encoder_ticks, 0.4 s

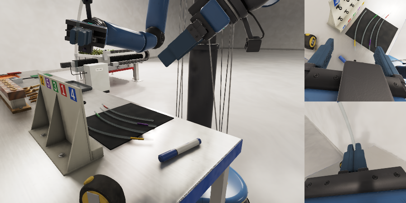R joints 29 9 93 70 -46 98, 655 -359 1135, 97 24 -9, 25 -94 25, 5. L joints -20 50 39 50 -84 -86, 628 -159 1094, -16 -75 -64, -98 21 0, 94. Torso joints 816. Base. Camera 1044 -149 1133, -93 -13 -33, -13 99 -3
2374,2146,3112,2843,1529,3168,5,1825,2622,2492,2614,1091,1074,94,816,0,0,2048

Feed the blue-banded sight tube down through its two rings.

2378,2135,3022,2979,1551,2991,0,1825,2623,2491,2614,1091,1074,94,816,0,0,2048
